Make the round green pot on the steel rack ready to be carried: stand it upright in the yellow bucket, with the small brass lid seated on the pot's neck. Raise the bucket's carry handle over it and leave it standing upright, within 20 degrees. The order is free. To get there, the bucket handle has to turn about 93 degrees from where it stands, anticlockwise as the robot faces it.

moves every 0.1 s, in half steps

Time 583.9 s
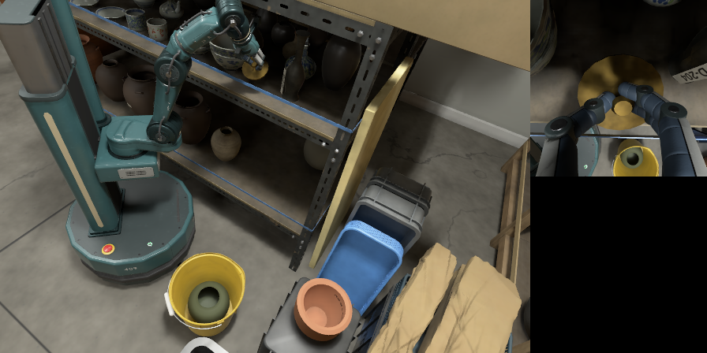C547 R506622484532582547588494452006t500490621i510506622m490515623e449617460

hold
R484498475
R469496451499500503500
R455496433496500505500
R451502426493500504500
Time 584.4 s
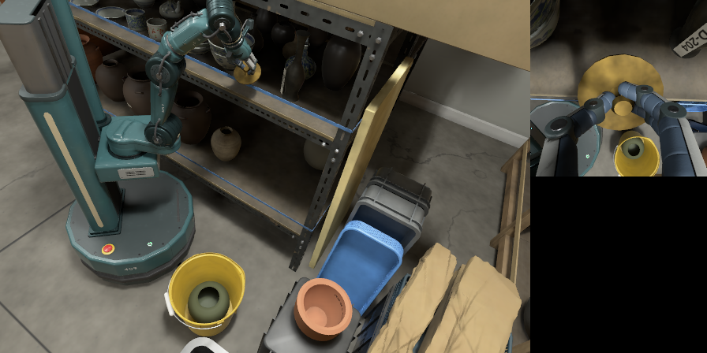C547 R499621473530584546588494452006t500490621i510506622m490515623e445616456

R447514419489500506500
R448530417489500508500
R457550421489502508500
R467566427489506506500
R477580433492508502500m500487495
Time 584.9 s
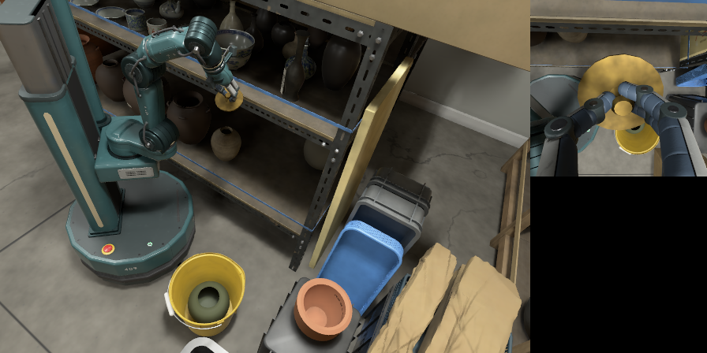C547 R488634452527589537587495450006t500490621i510506622m490515623e431616451

R487588439496508500500
R492588443496510500500
R493586445496510500500e493502524
R492588443496508500500e508500528
R492590443496510500500e507500510
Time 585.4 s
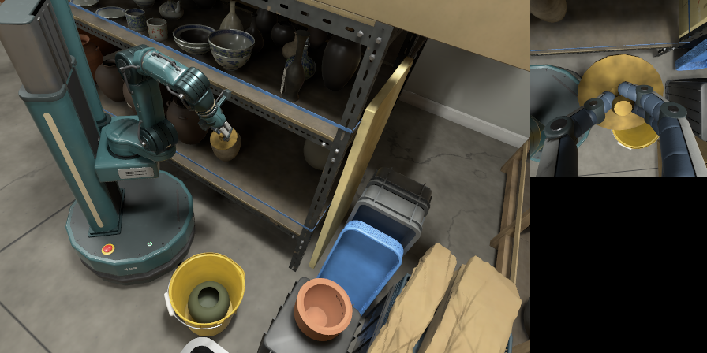C547 R486659436530590532582493443006t500490621i510506622m490515623e426616455

R491590441496510500500
R492590443496510500500
R492590443495510498500
R492590443495510498500
R492588443496510500500
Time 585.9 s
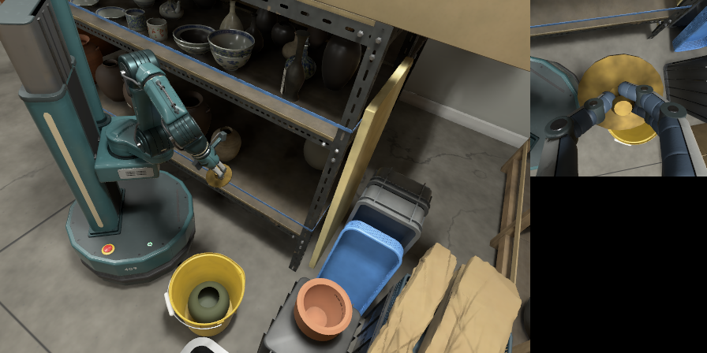C547 R484685420533591526576490436006t500490621i510506622m490515623e429616448

R492588443496510500500i500495498m500487494
R493590440496510500500
R493590440496510500500
R494588442495510498500
R493588445495510498500
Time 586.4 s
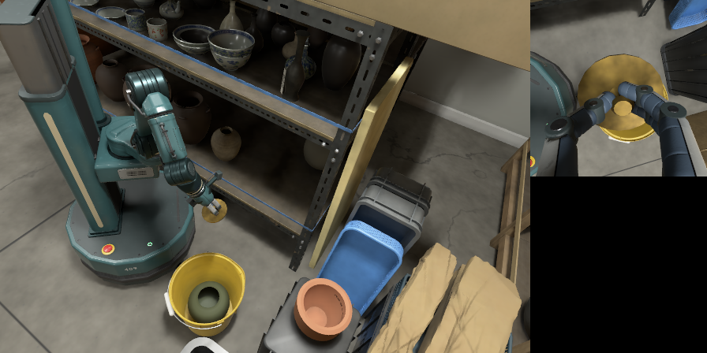C547 R483708405535591520571488431006t500490621i510506622m490515622e439618429

R492590443496510500500
R494590442497510499500
R496588441496510497500
R496590441495510498500
R496592446495508498500
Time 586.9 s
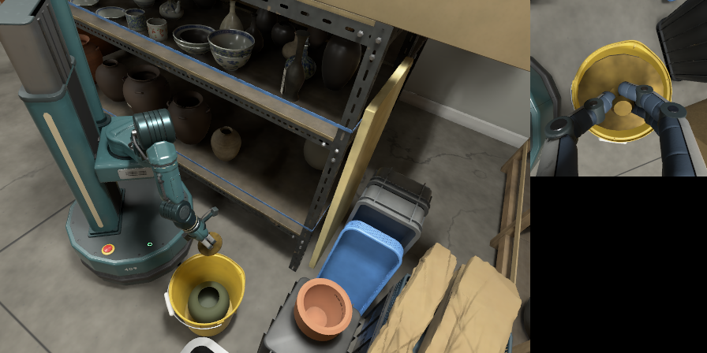C547 R480736388537592514564486425006t500490621i510506622m490515622e447631406

R496592450495508498500
R498594458496508497500i500496499
R500596466497506499500
R501594477497504499500
R500594484
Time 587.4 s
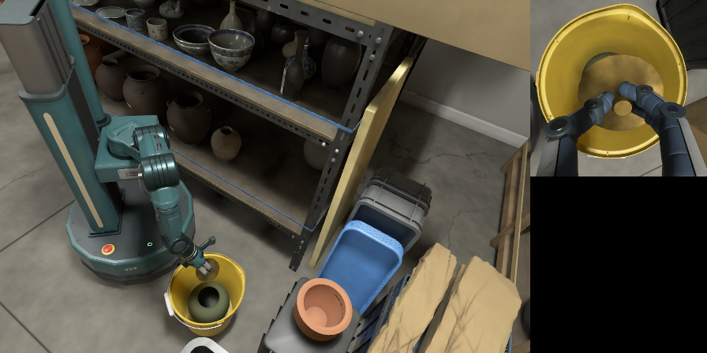C547 R479763379538592511560484422006t500490621i510506623m490515622e451654391

R502594492497502499500
R503594496
R504594498
R502596499
R502592499
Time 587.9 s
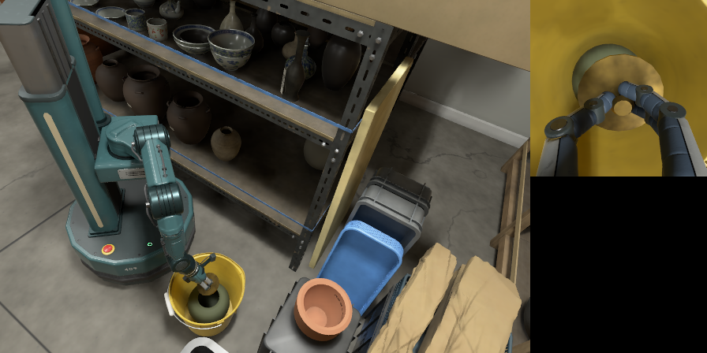C547 R479787378538592510560484422006t500490621i510506623m490515622e452680387

R502586499
R500572500
R500554500
R500528500
hold
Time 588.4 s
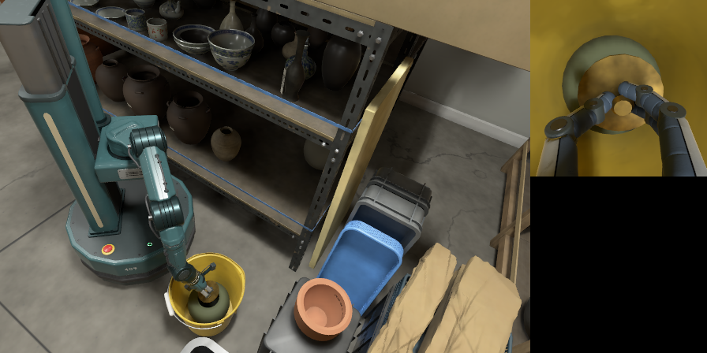C547 R479805378538592510560483422006t500490621i510506623m490515622e450698390

hold
Rt500510496m500486494
hold
R503498501
hold
hold
